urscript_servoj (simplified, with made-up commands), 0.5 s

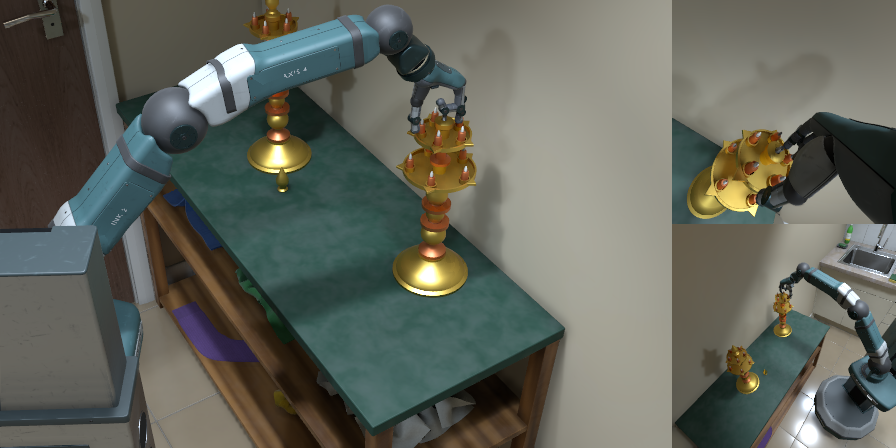R joints 69 35 49 60 0, 323 -632 375, 0 0 -100, 36 -93 0, 47, tips 15 3 124, 13 87 125, 6 44 74. Torso joints 485. Base. Camera -987 -405 1253, 76 -3 -65, -4 -100 0
servoj([1.1990, 0.6041, 0.8557, 1.0390, -0.0011])
rq_move(130)
set_thumb([0.015, 0.003, 0.124])
set_index([0.013, 0.087, 0.125])
set_middle([0.006, 0.044, 0.074])
set_torso([0.485])
set_base([0.000, 0.000, 0.0000])

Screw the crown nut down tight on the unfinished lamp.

servoj([1.1849, 0.7322, 0.5907, 1.1759, 0.0037])
rq_move(127)
set_thumb([0.016, 0.003, 0.125])
set_index([0.015, 0.090, 0.126])
set_base([0.000, 0.000, 0.0012])
